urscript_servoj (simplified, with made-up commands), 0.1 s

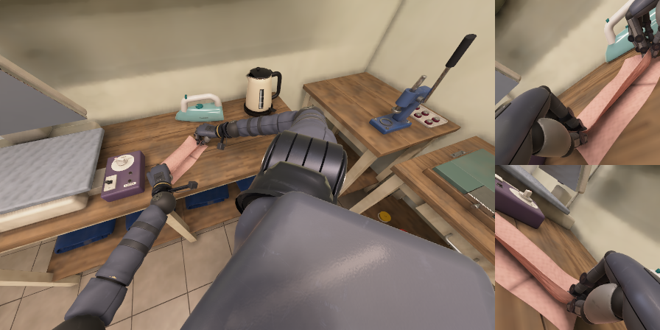R joints -2 68 -22 83 -5 9 71, 543 -490 30, 49 9 -86, 85 16 50, 0, tips 13 38 125, 23 48 125, 3 52 128, -12 47 122, -28 49 110. L joints 50 -12 -90 58 -22 -36 84, 555 -279 28, 44 -33 -83, -66 51 -55, 0, tips 15 -43 125, 19 -51 126, 4 -46 124, -12 -47 122, -28 -49 109. Torso joints 676. Camera 81 -67 619, 25 -54 -80, -91 -42 0
right: servoj([-0.0343, 1.1895, -0.3919, 1.4451, -0.0957, 0.1509, 1.2401])
right: rq_move(255)
right: set_thumb([0.013, 0.038, 0.125])
right: set_index([0.023, 0.048, 0.125])
right: set_middle([0.003, 0.052, 0.128])
right: set_ring([-0.012, 0.047, 0.122])
right: set_little([-0.028, 0.049, 0.110])
left: servoj([0.8745, -0.2107, -1.5665, 1.0165, -0.3819, -0.6353, 1.4682])
left: rq_move(255)
left: set_thumb([0.015, -0.043, 0.125])
left: set_index([0.019, -0.051, 0.126])
left: set_middle([0.004, -0.046, 0.124])
left: set_ring([-0.012, -0.047, 0.122])
left: set_little([-0.028, -0.049, 0.109])
set_torso([0.676])

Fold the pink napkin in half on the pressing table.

right: servoj([-0.0654, 1.1864, -0.3645, 1.4520, -0.0925, 0.1538, 1.2309])
right: set_thumb([0.017, 0.065, 0.115])
right: set_index([0.020, 0.038, 0.121])
right: set_middle([0.005, 0.041, 0.122])
left: servoj([0.8895, -0.2067, -1.5996, 1.0302, -0.3699, -0.6528, 1.4935])
left: set_thumb([0.017, -0.065, 0.115])
left: set_index([0.019, -0.035, 0.120])
left: set_middle([0.005, -0.042, 0.122])
left: set_little([-0.027, -0.050, 0.109])
set_torso([0.674])
